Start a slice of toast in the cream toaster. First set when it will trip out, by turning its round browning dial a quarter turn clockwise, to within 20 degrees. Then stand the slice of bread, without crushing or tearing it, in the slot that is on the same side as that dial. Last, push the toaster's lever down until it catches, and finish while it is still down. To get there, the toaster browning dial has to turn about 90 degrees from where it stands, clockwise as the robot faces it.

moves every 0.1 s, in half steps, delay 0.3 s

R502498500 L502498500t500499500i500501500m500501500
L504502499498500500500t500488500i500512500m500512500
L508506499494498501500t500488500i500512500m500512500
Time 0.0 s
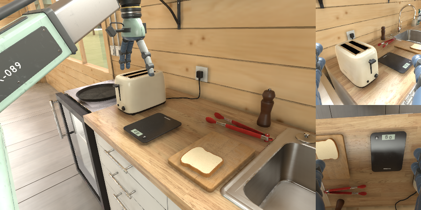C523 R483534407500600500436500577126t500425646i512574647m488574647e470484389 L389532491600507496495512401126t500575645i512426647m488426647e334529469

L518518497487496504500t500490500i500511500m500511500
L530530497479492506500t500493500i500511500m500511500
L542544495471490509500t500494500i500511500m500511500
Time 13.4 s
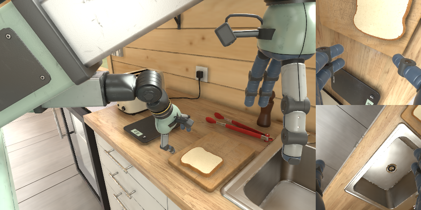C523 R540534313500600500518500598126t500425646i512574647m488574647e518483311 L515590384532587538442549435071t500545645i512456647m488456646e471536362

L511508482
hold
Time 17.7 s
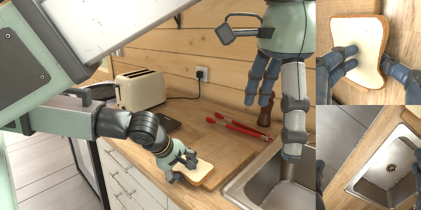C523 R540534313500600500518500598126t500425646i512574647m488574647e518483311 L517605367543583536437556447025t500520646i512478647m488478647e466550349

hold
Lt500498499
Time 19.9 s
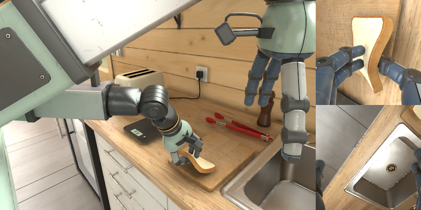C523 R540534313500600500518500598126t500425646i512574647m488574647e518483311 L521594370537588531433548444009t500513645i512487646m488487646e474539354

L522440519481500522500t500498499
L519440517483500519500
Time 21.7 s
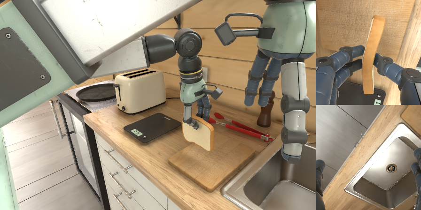C523 R540534313500600500518500598126t500425646i512574647m488574647e518483311 L528572384515598512431519430006t500511645i512488647m488487647e494516375

L483446613494464491500
L479444613494464491500
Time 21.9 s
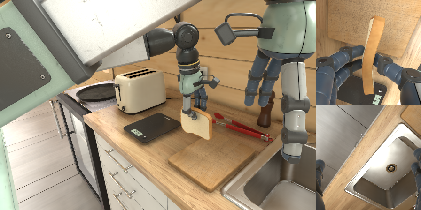C523 R540534313500600500518500598126t500425646i512574647m488574647e518483311 L528568393516598512439519423006t500511645i512488647m488487647e493512383

L475444612495464493500
L473444612497464492500
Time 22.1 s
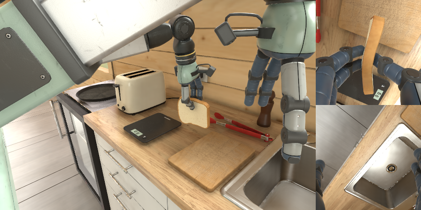C523 R540534313500600500518500598126t500425646i512574647m488574647e518483311 L527564403517598512448519417006t500511645i512488647m488487647e492508391

L469444611497464492500
L464444610496464490500
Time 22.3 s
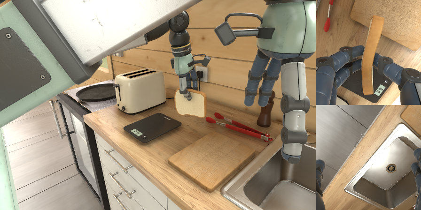C523 R540534313500600500518500598126t500425646i512574647m488574647e518483311 L525559412519598512458519411006t500511645i512488647m488487647e490505399

L460444608494464491500
L456446607494464491500
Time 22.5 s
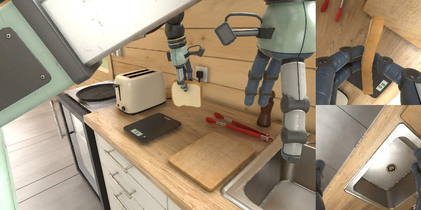C523 R540534313500600500518500598126t500425646i512574647m488574647e518483311 L523554422519597512468518407006t500511645i512488647m488487647e488501407

L452446606496464490500
L449452604497464492500
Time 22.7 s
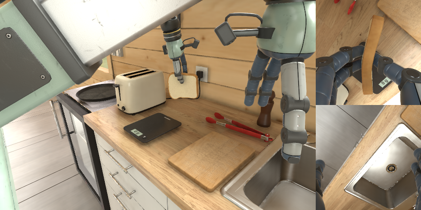C523 R540534313500600500518500598126t500425646i512574647m488574647e518483311 L520550432521597514479518404006t500511645i512488647m488487647e485497415

L445454603497464492500
L441460604495464493500
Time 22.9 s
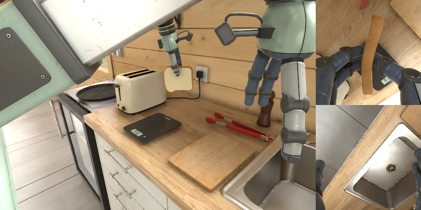C523 R540534313500600500518500598126t500425646i512574647m488574647e518483311 L517545441522597514490516402006t500511645i512488647m488487647e481493423

L437466602495464493500
L432472601495464493500
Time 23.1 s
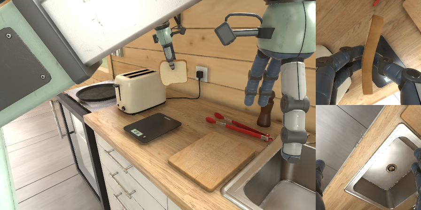C523 R540534313500600500518500598126t500425646i512574647m488574647e518483311 L512541450523596515501516401006t500511645i512488647m488487647e477490430

L430478600495464493500
L428484598493464493500
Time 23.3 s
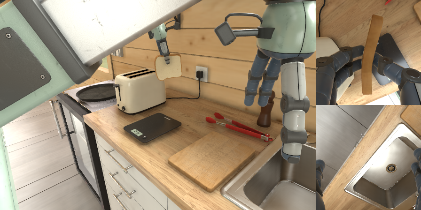C523 R540534313500600500518500598126t500425646i512574647m488574647e518483311 L508537459523596516512514402006t500511645i512488647m488487647e473487437

L424488597493464493500
L419494595493462495500
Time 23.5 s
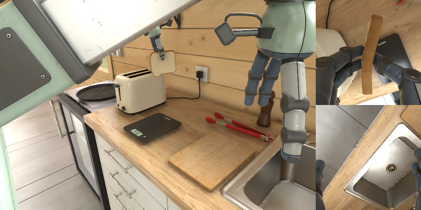C523 R540534313500600500518500598126t500425646i512574647m488574647e518483311 L502535468524596517523512403006t500511645i512488647m488487647e468485444

L417500594493462495500
L418504587493464495500
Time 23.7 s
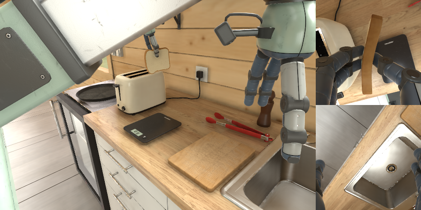C523 R540534313500600500518500598126t500425646i512574647m488574647e518483311 L496533476524595518533509406006t500511645i512488647m488487647e463483451

L422506579493468495500
L439506559495474497500
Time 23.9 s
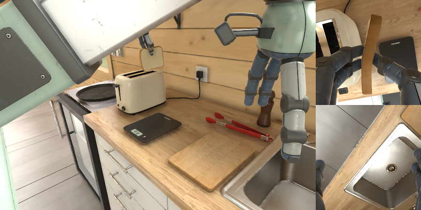C523 R540534313500600500518500598126t500425646i512574647m488574647e518483311 L489533485524595518544506410006t500511645i512488647m488487647e457483458

L458504540498482498500
L477502520
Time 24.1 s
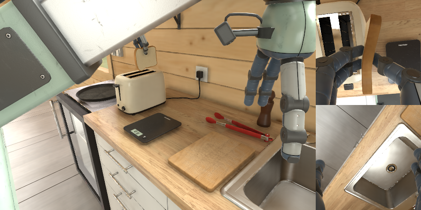C523 R540534313500600500518500598126t500425646i512574647m488574647e518483311 L482533493523596518554503416006t500511645i512488647m488487647e451483464

L490500510500496500500
hold
